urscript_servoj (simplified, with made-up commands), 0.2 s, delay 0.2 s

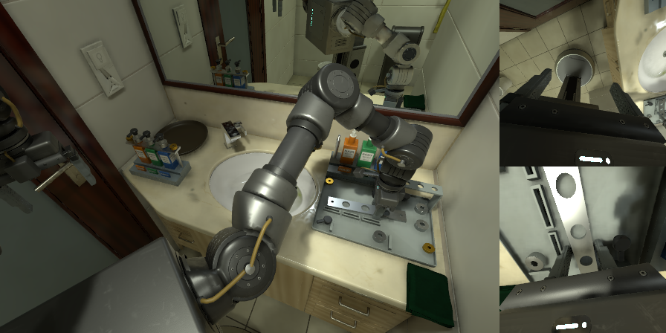R joints 131 55 89 97 54 18 73, 75 -745 19, 0 0 -100, 62 -78 0, 45. L joints 156 -3 -114 97 -49 61 -161, 386 -23 343, 0 0 -100, 0 -100 0, 110. Torso joints 612. Base. Camera -101 -212 690, 62 -33 -71, -54 -84 -9
right: servoj([2.2857, 0.9617, 1.5491, 1.6990, 0.9366, 0.3094, 1.2751])
right: rq_move(151)
left: servoj([2.7140, -0.0490, -1.9921, 1.6883, -0.8525, 1.0717, -2.8116])
left: rq_move(0)
set_torso([0.612])
set_base([0.000, 0.000, 0.0000])

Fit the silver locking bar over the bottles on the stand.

right: servoj([2.2848, 0.9628, 1.5506, 1.7004, 0.9357, 0.3077, 1.2737])
right: rq_move(184)
set_base([0.000, 0.000, 0.0001])
